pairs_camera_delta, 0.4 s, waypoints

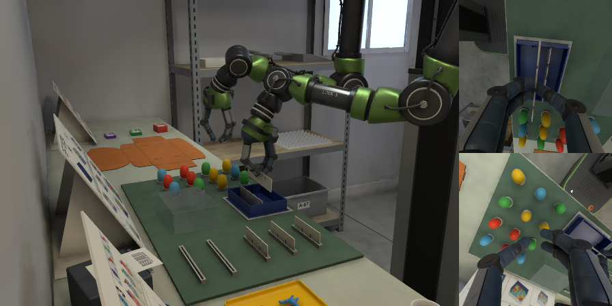R -35 -51 1274, 2 96 27, 89 11 -44, 16, tips 0 -17 145, 12 16 146, -12 16 146. L 80 49 1127, 6 94 34, -91 19 -36, 0, tips 0 7 144, 12 -7 146, -12 -7 146. Base. Camera 1266, -2 -96 -27

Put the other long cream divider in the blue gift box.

R: position x=+0 y=+0 z=-1 grip=+1 thumb thumb_x=+0 thumb_y=+0 thumb_z=+0 index index_x=+0 index_y=+0 index_z=+0 middle middle_x=+0 middle_y=+0 middle_z=+0 | L: position x=+8 y=+14 z=+19 rotation rx=+0.5 ry=+0.1 rz=-0.3 thumb thumb_x=+0 thumb_y=-12 thumb_z=-6 index index_x=+0 index_y=+11 index_z=-5 middle middle_x=+0 middle_y=+11 middle_z=-5 | base forward=+0 left=+0 turn_left=+0.0
